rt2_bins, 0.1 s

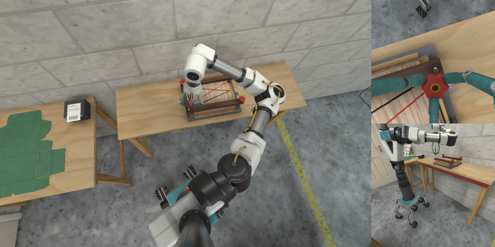R 440 -303 964, 4 2 -100, 94 33 4, 30, tips 0 -20 197, 20 12 199, -17 12 198. Base. Head -34 69. Camera 98 -41 1788, 30 -20 -93, -56 -83 0

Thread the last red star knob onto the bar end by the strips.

0 128 128 128 128 128 128 202 128 128 128 128 128 128 128 128 128 128 128 128 128 128
